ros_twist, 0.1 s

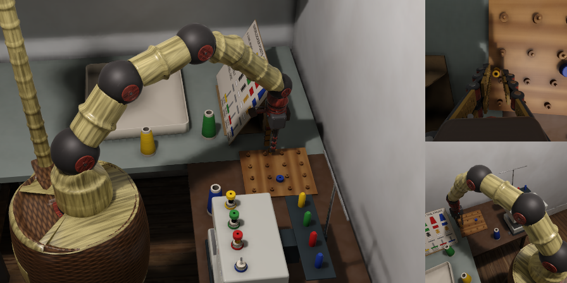R 726 95 50, 1 7 -100, -32 -95 -7, 20. Base. Camera -168 -1185 1521, 33 65 -69, 89 -46 0

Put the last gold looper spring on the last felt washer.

twist: {linear: {x: -0.001, y: -0.002, z: -0.027}, angular: {x: 0.00, y: 0.00, z: 0.00}}
gripper: {position: 0.020}
cmd_vel: {linear: {x: 0.000, y: 0.000}, angular: {z: 0.00}}
